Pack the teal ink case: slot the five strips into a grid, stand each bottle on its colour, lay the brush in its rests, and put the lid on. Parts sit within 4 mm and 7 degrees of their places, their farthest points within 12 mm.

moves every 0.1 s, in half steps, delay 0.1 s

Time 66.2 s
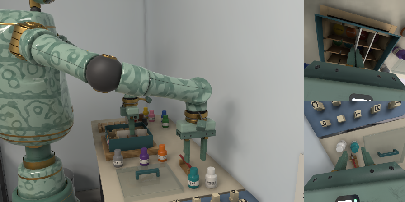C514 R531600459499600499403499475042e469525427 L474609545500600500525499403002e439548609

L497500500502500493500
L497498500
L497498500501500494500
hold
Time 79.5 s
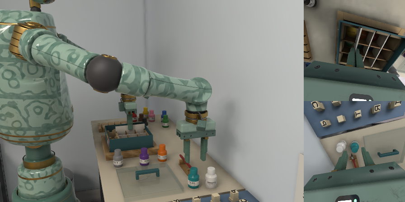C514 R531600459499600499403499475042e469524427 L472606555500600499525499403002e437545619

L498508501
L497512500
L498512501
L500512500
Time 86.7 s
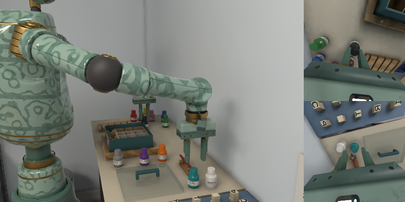C514 R531600459499600499403499475042e469524427 L487603599500600500403500475022e425544637

L491406464500500500500
L483412435
L476440405
L471470386498500501500
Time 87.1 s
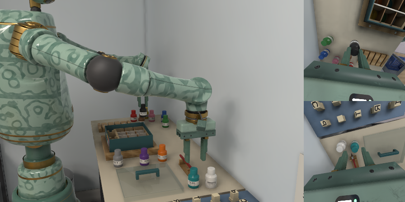C514 R531600459499600499403499475042e469524427 L484587589500600500403500475022e431535636

L471490379
L470496377
L468498376e542508426
L467498377
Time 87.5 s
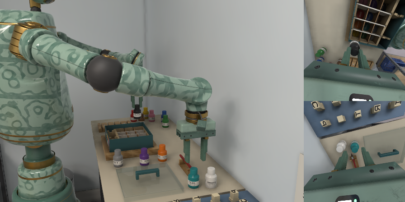C514 R531600459499600499403499475042e469524427 L478585563500600500403500475022e441535622

L467500377
L469502383
L471516396
L477530414497500500500
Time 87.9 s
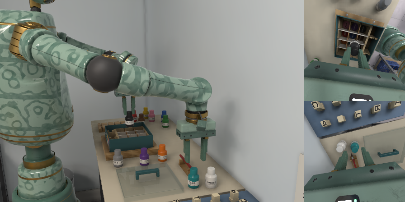C514 R531600459499600499403499475042e469524427 L470587534499600500403499475022e448535603

L487536450e493534458
L495532484e488532484
L498520501
hold
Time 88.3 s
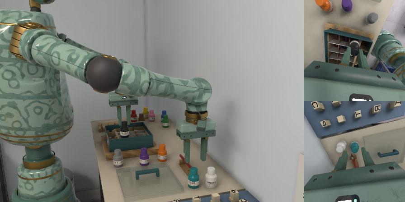C514 R531600459499600499403499475042e469524427 L469593528499600499403499475022e446541597

hold
hold
hold
hold
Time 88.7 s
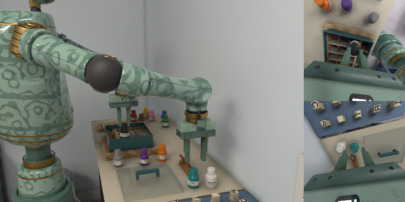C514 R531600459499600499403499475042e469524427 L469593528499600499403499475022e446541597

hold
L500510500
L498524501503502500500
L498534501
L498540501
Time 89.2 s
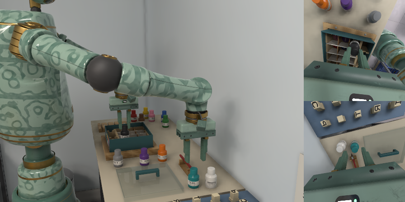C514 R531600459499600499403499475042e469525427 L469598528499600500403499476022e445543596

L498542501
L498540501
L500528500
L500518500
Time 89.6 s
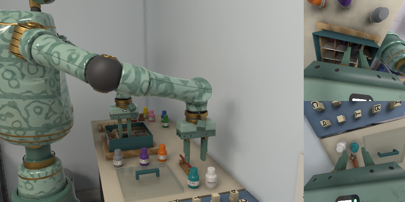C514 R531600459499600499403499475042e469525427 L469607528499600500403499476022e442548595

hold
hold
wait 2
L497500500500500500510
L498500501500500500504
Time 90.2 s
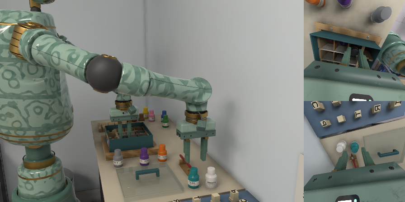C514 R531600459499600499403499475042e469525427 L469607528499600500403499476022e442549595

L500500500
hold
hold
hold
L498484501
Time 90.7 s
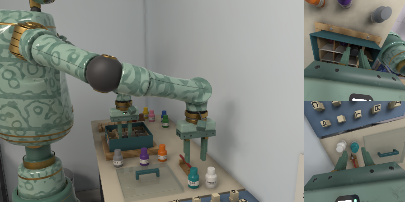C514 R531600459499600499403499475042e469525427 L469607528499600500403499476026e442549595

L498464501
L501434504
L502416516
L507430555
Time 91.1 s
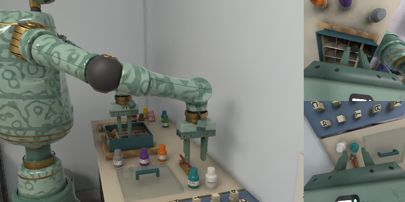C514 R531600459499600499403499475042e469524427 L469595529500600500403500476026e446541598

L514456595500498500516e491478584
L517480618e474494598
L517494625e464498598
L517498625e456498594
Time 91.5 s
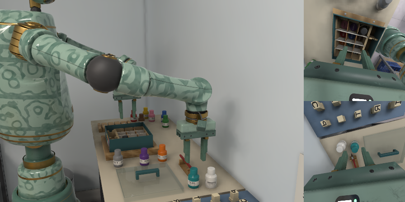C514 R531600459499600499403499475042e469525427 L472589553500600499403500475042e441538618

L516500624
L517500625
L517500625500500500500
L516500624
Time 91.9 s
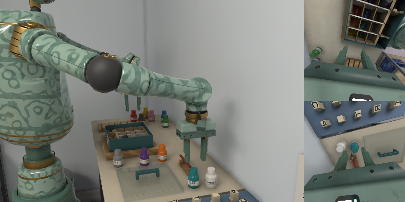C514 R531600459499600499403499475042e469524427 L476589576500600499403500475042e430537636

L517500625
L516500624e451496545
L515504619500500500500
L513522600
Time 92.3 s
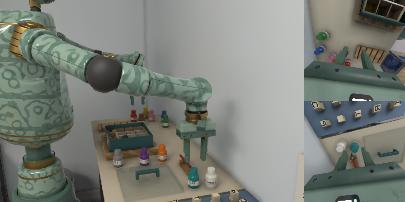C514 R531600459499600499403499475042e469524427 L480589603500600498403499475042e419536647

L510542576
L505546539
L501536512
L500520500
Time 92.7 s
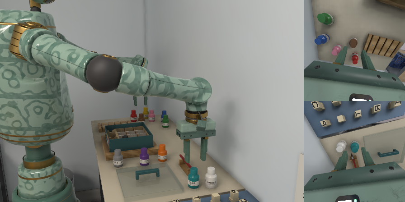C514 R531600459499600499403499475042e469524427 L482597617500600498403499475042e416539647

hold
L499500498
hold
hold
L500510500501500502500
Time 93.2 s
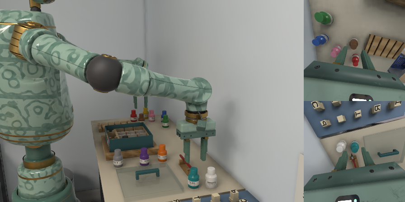C514 R531600459499600499403499475042e469524427 L482599617500600498403500475042e416539647

L500522503
L501536504
L501546504
L501540502
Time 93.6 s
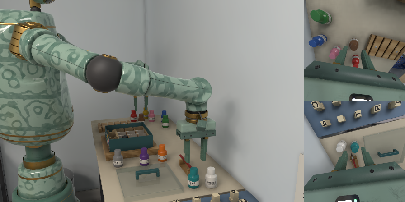C514 R531600459499600499403499475042e469524427 L482605618499600499403499475042e416543645

L500526500
L499512498
hold
hold
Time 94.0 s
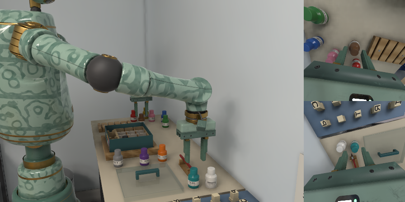C514 R531600459499600499403499475042e469524427 L482610618499600499403499475042e416545644

L498500501500500500477
hold
L500498500
hold
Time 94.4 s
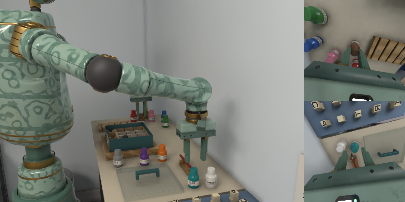C514 R531600459499600499403499475042e469524427 L482610618499600499403499475023e416545644

hold
L498498501502500499495
hold
hold
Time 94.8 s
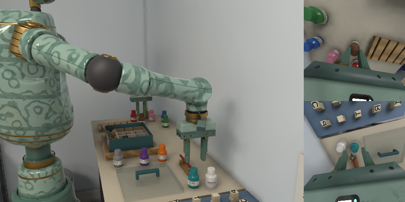C514 R531600459499600499403499475042e469524427 L482610618500600499403500475022e415544644

hold
L500484500
L500464497
L498432494
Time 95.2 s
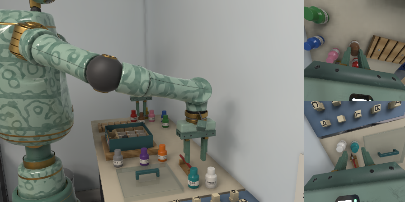C514 R531600459499600499403499475042e469524427 L482607618500600499403500475022e416543645

L496408485
L491404454
L485416418
L479446390
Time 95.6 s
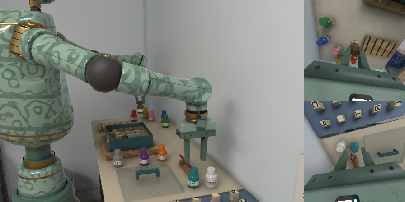C514 R531600459499600499403499475042e469524427 L480586605500600500403500475022e419534647

L474478374498500501500
L472494368
L474498367
L474500367e555510433
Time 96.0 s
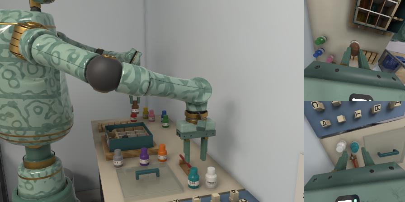C514 R531600459499600499403499475042e469524427 L474585577500600500403500475022e430534638

L472498368e555510423
L472498368e553506417
L473500372497500500500e548504411
L476514383e536512412
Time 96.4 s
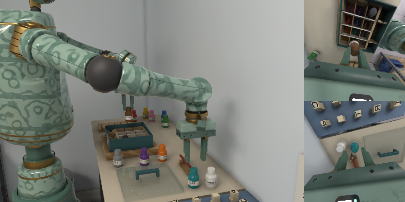C514 R531600459499600499403499475042e469524427 L468586549499600499403499475022e442535619

L478528401e521522419
L486536442e504530449
L494534479
L499522498
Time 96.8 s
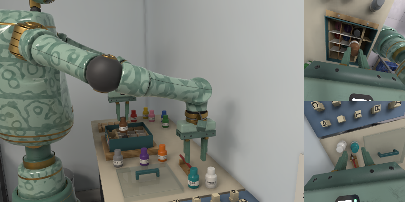C514 R531600459499600499403499475042e469525427 L466593538499600499403499475022e444541607

hold
hold
hold
hold
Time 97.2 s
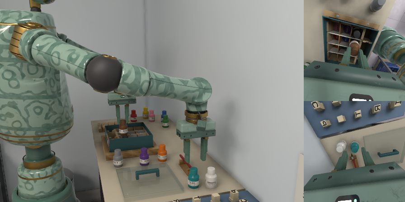C514 R531600459499600499403499475042e469525427 L466593538500600499403499475022e444541607

L498500501
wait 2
R498508504 L498510501501500502500
R496518511 L498524501502500503500
R497534512 L498534501
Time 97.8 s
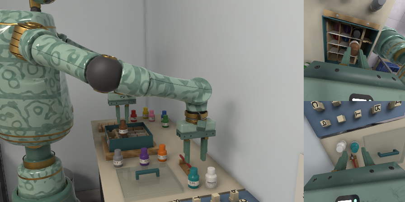C514 R531601459499600499403499475042e470526428 L466595538499600499403498475022e443543607

R498546511502500499500 L500540500
R496540508 L499542498
R500526503 L497540500
R500512500 L497528500
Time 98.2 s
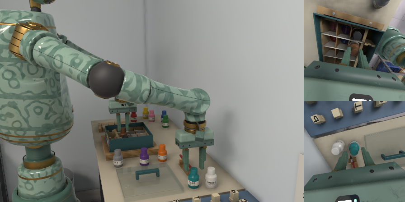C514 R530610461499600500403499475042e470530431 L466605538498600500403498475022e440548606

R498504501 L498518501
L500508500
hold
hold
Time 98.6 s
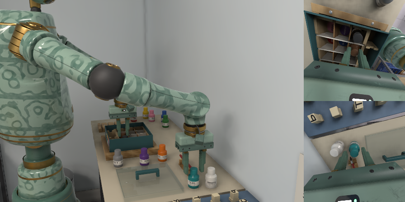C514 R530611461499600500403499475042e470530431 L466607538498600500403498475022e440549605

R500498500500500500477 L500500500500500500510
L500500500500500500504
hold
hold
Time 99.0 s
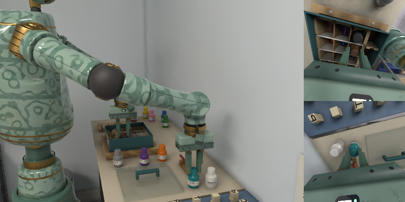C514 R530611461499600500403499475023e470530431 L466608538498600500403498475026e440549605

hold
R499500498500500500495
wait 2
R498486501 L497482500
R498466501 L498460501
R498438501 L506428508e518462514
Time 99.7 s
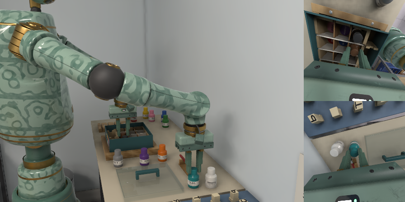C514 R530609461499600500403499475022e470528430 L466605538498600500403498475026e441547606

R493416508 L514406522
R479406531 L538430557500500500500
R464414558 L561466594500500500516
R449442584 L573488613
